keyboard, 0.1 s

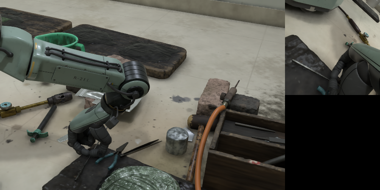R -111 603 720, 8 100 -3, -93 8 35, 0, tips 23 46 128, 25 63 130, 8 52 87, -13 49 77. Camera 628, 2 50 87, 100 -5 0

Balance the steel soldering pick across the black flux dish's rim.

> middle 0 0 -2 ring 0 0 -2
